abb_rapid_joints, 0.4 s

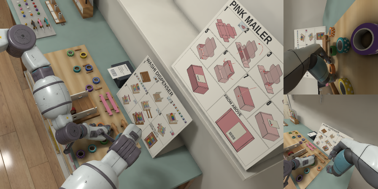R joints 110 68 -86 95 104 -53 5, 755 -346 296, -12 29 -95, 92 40 0, 26, tips 21 35 153, 30 81 155, 6 81 155. L joints 102 4 -116 84 20 -81 53, 782 -112 27, 43 63 -64, -83 56 0, 29, tips 22 -24 153, 22 -92 154, 9 -54 92. Torso joints 476. Base. Camera 403 -839 1388, 39 48 -79, 88 -45 16
T_ROB_R: MoveAbsJ [110.3,68.0,-86.2,94.9,104.5,-52.9,4.5], vmax, fine, tool0;
T_ROB_R: g_MoveTo 26.2;
T_ROB_R: Set_thumb [21.1,34.5,153.2];
T_ROB_R: Set_index [30.1,80.9,154.8];
T_ROB_R: Set_middle [5.6,81.4,154.6];
T_ROB_L: MoveAbsJ [102.0,3.7,-115.6,83.8,20.5,-81.4,53.2], vmax, fine, tool0;
T_ROB_L: g_MoveTo 28.6;
T_ROB_L: Set_thumb [21.9,-24.0,153.4];
T_ROB_L: Set_index [21.7,-91.6,154.4];
T_ROB_L: Set_middle [8.7,-54.4,92.4];
Set_torso [476.3];
Set_base [0.0,0.0,0.0];

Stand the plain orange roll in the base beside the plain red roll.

T_ROB_R: MoveAbsJ [110.2,67.9,-86.2,94.8,104.5,-52.8,4.5], vmax, fine, tool0;
T_ROB_R: g_MoveTo 26.3;
T_ROB_R: Set_thumb [21.0,34.7,153.2];
T_ROB_R: Set_index [30.1,81.4,154.6];
T_ROB_R: Set_middle [5.6,81.5,154.6];
T_ROB_L: MoveAbsJ [101.9,3.7,-115.8,83.8,20.4,-81.3,53.3], vmax, fine, tool0;
T_ROB_L: g_MoveTo 27.3;
T_ROB_L: Set_thumb [21.5,-26.1,153.4];
T_ROB_L: Set_index [21.7,-90.0,154.4];
T_ROB_L: Set_middle [8.7,-54.2,92.2];
Set_base [0.0,0.1,0.0];
